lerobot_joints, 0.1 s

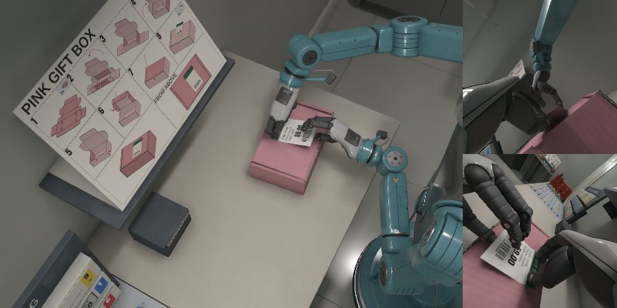R joints 71 16 -59 76 77 -70 -40, 558 -6 90, 7 1 -100, 7 100 1, 30, tips 15 24 124, 21 69 125, 4 70 125. L joints 16 1 -62 100 -90 -68 82, 479 -18 108, 88 8 -46, -46 -5 -89, 24, tips 16 -24 124, 21 -63 125, 4 -63 125. Torso joints 240. Base. Camera 218 701 1377, 28 -39 -88, -87 -49 -7
{"right_j1.pos": 70.8, "right_j2.pos": 16.4, "right_j3.pos": -58.9, "right_j4.pos": 76.2, "right_j5.pos": 76.8, "right_j6.pos": -69.8, "right_j7.pos": -40.3, "right_grip.pos": 32, "right_thumb_x.pos": 15.2, "right_thumb_y.pos": 24.1, "right_thumb_z.pos": 124.2, "right_index_x.pos": 21.0, "right_index_y.pos": 69.3, "right_index_z.pos": 125.1, "right_middle_x.pos": 4.4, "right_middle_y.pos": 69.6, "right_middle_z.pos": 125.4, "left_j1.pos": 16.4, "left_j2.pos": 1.5, "left_j3.pos": -62.2, "left_j4.pos": 100.1, "left_j5.pos": -89.7, "left_j6.pos": -67.6, "left_j7.pos": 81.6, "left_grip.pos": 25, "left_thumb_x.pos": 15.6, "left_thumb_y.pos": -24.4, "left_thumb_z.pos": 123.9, "left_index_x.pos": 20.5, "left_index_y.pos": -63.3, "left_index_z.pos": 125.4, "left_middle_x.pos": 4.0, "left_middle_y.pos": -63.2, "left_middle_z.pos": 124.8, "t1.pos": 239.7, "forward.pos": 0.0, "left.pos": 0.0, "turn_left.pos": 0.0}

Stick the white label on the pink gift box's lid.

{"right_j1.pos": 70.2, "right_j2.pos": 16.5, "right_j3.pos": -59.0, "right_j4.pos": 75.8, "right_j5.pos": 76.8, "right_j6.pos": -69.2, "right_j7.pos": -41.1, "right_grip.pos": 32, "right_thumb_x.pos": 14.3, "right_thumb_y.pos": 24.9, "right_thumb_z.pos": 124.3, "right_index_x.pos": 20.8, "right_index_y.pos": 69.7, "right_index_z.pos": 125.3, "right_middle_x.pos": 4.4, "right_middle_y.pos": 69.5, "right_middle_z.pos": 125.4, "left_j1.pos": 15.3, "left_j2.pos": 1.5, "left_j3.pos": -63.0, "left_j4.pos": 101.5, "left_j5.pos": -90.4, "left_j6.pos": -68.1, "left_j7.pos": 80.7, "left_grip.pos": 25, "left_thumb_x.pos": 15.3, "left_thumb_y.pos": -23.7, "left_thumb_z.pos": 123.7, "left_index_x.pos": 20.5, "left_index_y.pos": -63.4, "left_index_z.pos": 125.4, "left_middle_x.pos": 3.9, "left_middle_y.pos": -63.4, "left_middle_z.pos": 124.8, "t1.pos": 239.3, "forward.pos": 0.0, "left.pos": 0.0, "turn_left.pos": 0.0}
